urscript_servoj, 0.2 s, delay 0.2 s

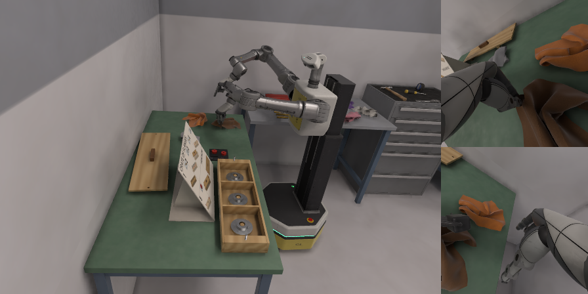R joints 102 93 -95 117 -105 65 -114, 555 -352 162, 0 0 -100, 97 -26 0, 73, tips 9 -10 133, 16 111 135, 7 47 81, -11 44 71. L joints 97 12 -80 76 -117 99 -66, 587 -131 50, 0 0 -100, -85 -53 0, 0, tips 17 -41 135, 18 -56 136, 7 -48 68, -11 -47 60. Torso joints 609. Base. Camera 814 1566 866, -12 -85 -51, -99 10 7
servoj([1.7822, 1.6190, -1.6493, 2.0484, -1.8346, 1.1382, -1.9832]) # right
rq_move(76) # right
set_thumb([0.009, -0.010, 0.133]) # right
set_index([0.016, 0.111, 0.135]) # right
set_middle([0.007, 0.047, 0.081]) # right
set_ring([-0.011, 0.044, 0.071]) # right
servoj([1.6854, 0.2020, -1.3954, 1.3345, -2.0481, 1.7364, -1.1433]) # left
rq_move(255) # left
set_thumb([0.017, -0.041, 0.135]) # left
set_index([0.018, -0.056, 0.136]) # left
set_middle([0.007, -0.048, 0.068]) # left
set_ring([-0.011, -0.047, 0.060]) # left
set_torso([0.609])
set_base([0.000, 0.000, 0.0000])

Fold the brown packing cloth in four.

servoj([1.7772, 1.5904, -1.6449, 2.0492, -1.8434, 1.1403, -1.9598]) # right
rq_move(122) # right
set_thumb([0.010, 0.002, 0.133]) # right
set_index([0.016, 0.095, 0.136]) # right
set_ring([-0.011, 0.044, 0.072]) # right
servoj([1.6802, 0.2740, -1.4030, 1.4069, -2.0524, 1.7009, -1.1892]) # left
set_thumb([0.021, -0.073, 0.121]) # left
set_index([0.024, -0.026, 0.121]) # left
set_middle([0.007, -0.048, 0.069]) # left
set_base([0.000, 0.000, -0.0005])
